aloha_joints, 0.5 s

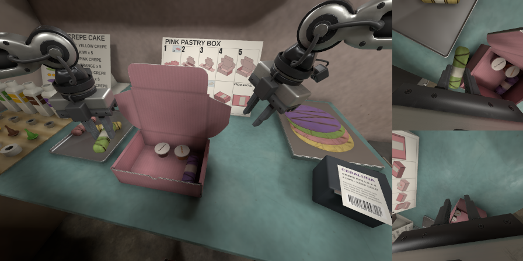R joints 122 33 -112 102 -67 64 -66, 461 -72 161, 17 25 -95, -76 -59 -29, 32. L joints 123 72 -115 119 -79 92 -120, 366 315 117, 1 1 -100, 27 -96 -1, 29. Torso joints 308. Base. Camera 123 15 389, 74 14 -66, 18 -98 0
[2.148, 1.262, -2.004, 2.069, -1.376, 1.598, -2.091, 0.26, 2.125, 0.576, -1.953, 1.780, -1.169, 1.121, -1.150, 0.29, 0.308, 0.000, 0.000, 0.000]

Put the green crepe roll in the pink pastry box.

[2.075, 1.027, -1.926, 2.144, -1.315, 1.503, -2.077, 0.25, 2.125, 0.576, -1.953, 1.780, -1.169, 1.120, -1.150, 0.29, 0.308, 0.000, 0.000, 0.000]
